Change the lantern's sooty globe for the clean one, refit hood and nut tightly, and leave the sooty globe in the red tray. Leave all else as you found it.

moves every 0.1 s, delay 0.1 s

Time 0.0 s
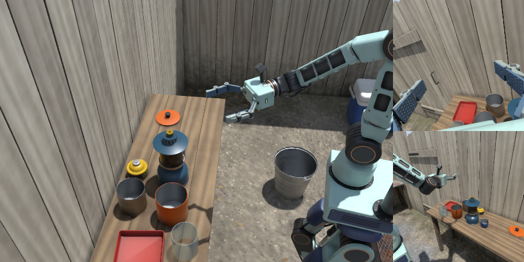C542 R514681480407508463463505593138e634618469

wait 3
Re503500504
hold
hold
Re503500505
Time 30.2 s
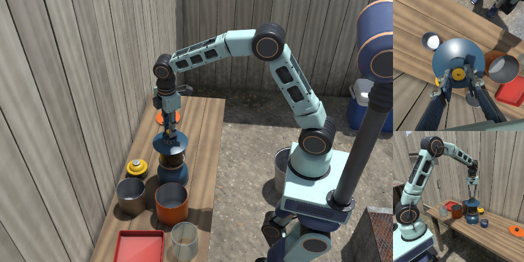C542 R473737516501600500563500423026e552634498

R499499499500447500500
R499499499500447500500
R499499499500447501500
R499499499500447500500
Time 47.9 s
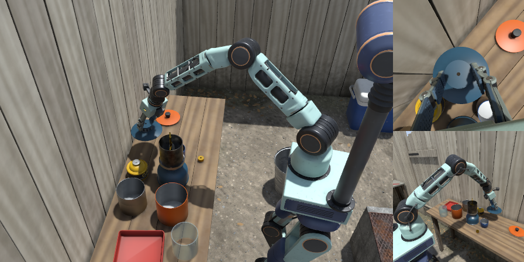C542 R443769560469590529568500573056e537659521

R499540500
R499533499
R500526500
R501519500
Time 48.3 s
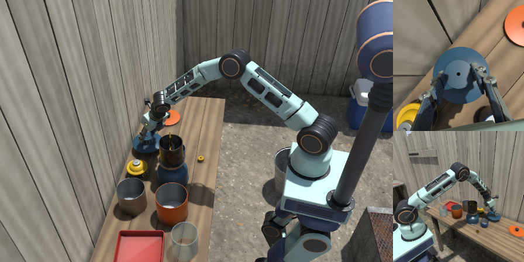C542 R443787561469590529568500573056e531669522

R501513500
R500507499
hold
hold
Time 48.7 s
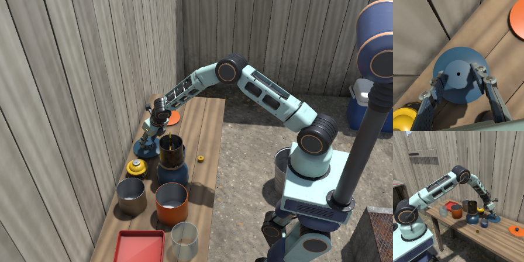C542 R443794561469590529568500573056e529672522

hold
R500500500500501500520
hold
R500500500500500500500
hold
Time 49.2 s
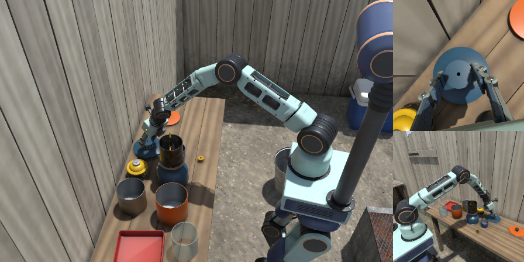C542 R443794561469590530569500573063e528672521

hold
hold
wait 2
R501483500
R502465498
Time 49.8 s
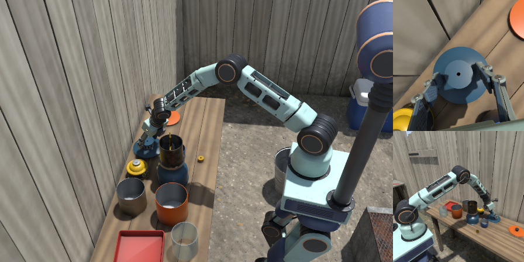C542 R443794561469590530568500573076e528672521

R507454491500499500500
R512455484500498500540
R515456478500497500540
R518458474500497499540
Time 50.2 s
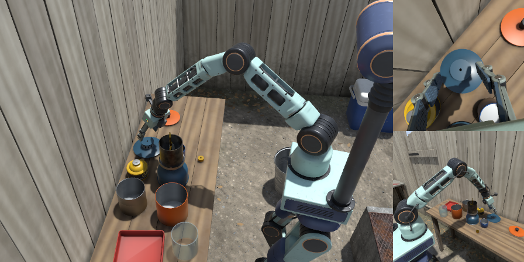C542 R446776557468590529567500574076e535659519

R520461472499497499540
R521463470499496499530
R523465469500496499500
R523466467500496499500
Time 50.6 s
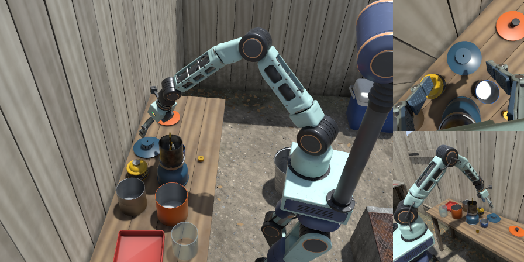C542 R454759545466590528563500577122e547643512

R523467466499496499500
R524467467499496499500
R522469469499496499500
R520472470499496499500
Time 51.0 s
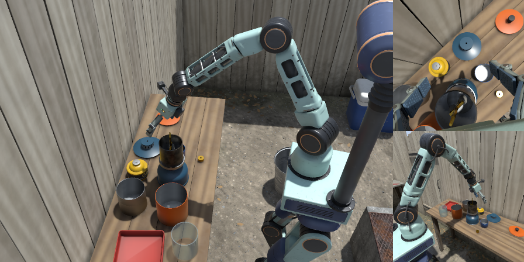C542 R464744531465590526559500581124e560631504

R518476474499497499500
R516481478499498499500
R512491482500498499500
R508500487500498499500
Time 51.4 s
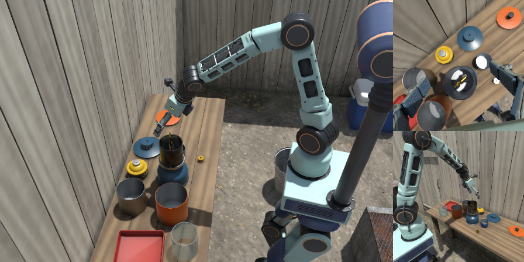C542 R472733519464590523555500584124e572624496

R504503493
hold
R500500500
hold
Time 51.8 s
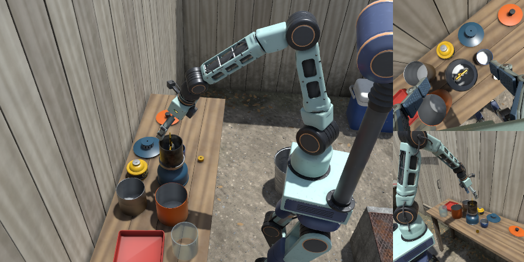C542 R474733516464591523553500585124e573623494

R500503500500500500488
R499517500
R498532501
R498540501
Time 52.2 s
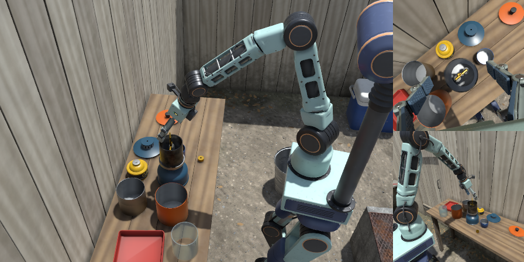C542 R474738516465591523553499585112e572624494

R498541500
R499536500
R500530500
R501522500
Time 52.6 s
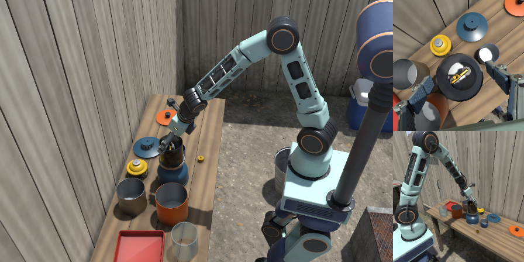C542 R473754516465591523553500585112e561628497

R501516500
R500508500
hold
R500500500
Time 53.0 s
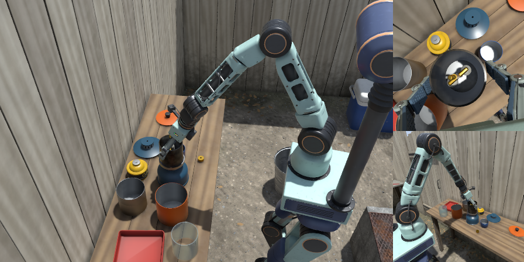C542 R473760516464591523553500585112e557631497

R500500500500500500477
hold
hold
hold
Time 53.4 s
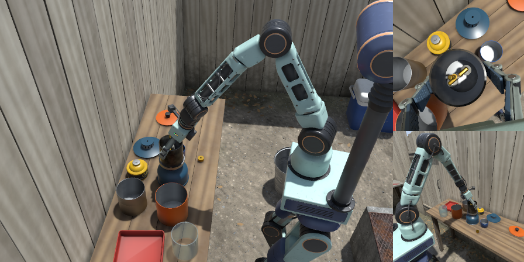C542 R473760516464591523553500585097e556631497

hold
hold
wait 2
R500483500
R500464500
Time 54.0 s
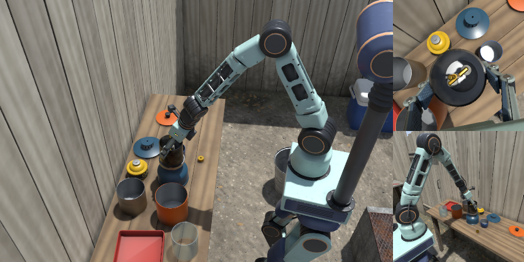C542 R473760516465591523553499585093e557631497

R500451500
R500447500
R500446500
R500445500
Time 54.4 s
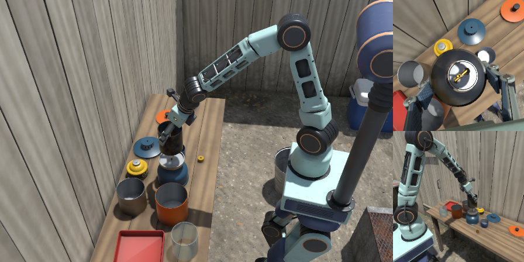C542 R473739516464591523553500585093e568625496

R500446498
R498449494500499500500
R493464478500496500500
R489483462500493500500
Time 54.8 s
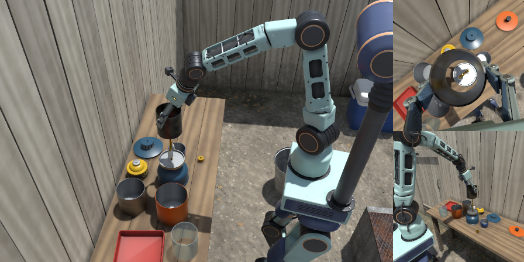C542 R473717514464591522552500585093e579621490

R486501453500491501500
R487514453500490501500
R487522454500490500500
R487525454499491500500
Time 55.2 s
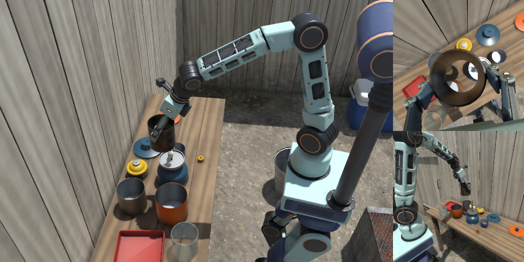C542 R467719494461591518540499592093e576622489

R487525455499491500500
R489525456500491500500
R488525456500491501500
R488527455499491501500
